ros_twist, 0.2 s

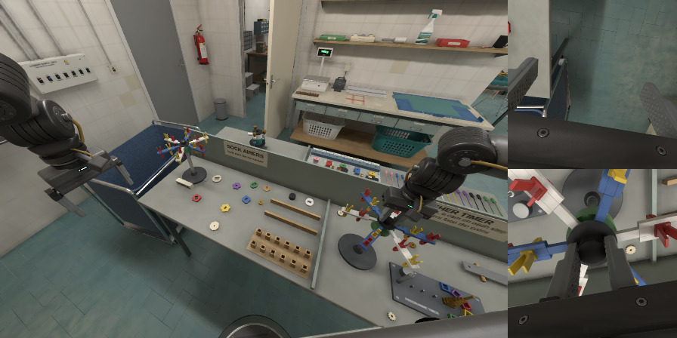R 377 -480 1125, 0 0 -100, 51 86 0, 27. L 449 353 1269, 0 0 -100, -81 59 0, 110. Base. Camera 133 -8 1627, 72 -7 -69, -10 -99 0

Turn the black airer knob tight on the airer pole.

right_twist: {linear: {x: 0.004, y: -0.001, z: 0.000}, angular: {x: 0.00, y: 0.00, z: -0.03}}
right_gripper: {position: 0.038}
left_twist: {linear: {x: 0.000, y: 0.000, z: 0.000}, angular: {x: 0.00, y: 0.00, z: 0.00}}
left_gripper: {position: 0.110}
cmd_vel: {linear: {x: 0.000, y: 0.000}, angular: {z: 0.00}}
